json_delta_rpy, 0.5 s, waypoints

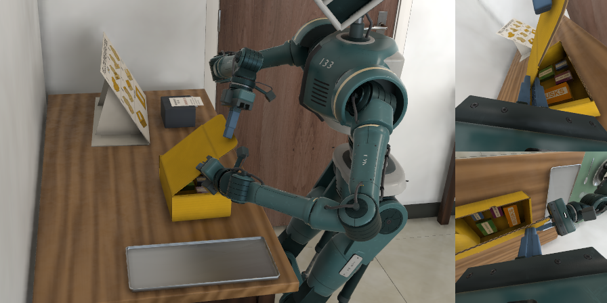R 370 48 222, 31 43 -85, -23 90 37, 0. L 443 96 141, 34 -91 -23, -63 -3 -78, 6. Base. Camera 639 1604 976, -15 -88 -46, -99 15 4

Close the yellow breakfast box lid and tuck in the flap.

{"right": {"position": {"x": -19.4, "y": -1.0, "z": -64.2}, "rotation": {"roll": -0.1, "pitch": 0.1, "yaw": 0.1}}, "left": {"position": {"x": -5.7, "y": 0.2, "z": -11.7}, "rotation": {"roll": 0.3, "pitch": -5.3, "yaw": 0.2}, "grip": 0.00}, "base": {"forward": -0.2, "left": -0.1, "turn_left": 0.0}}
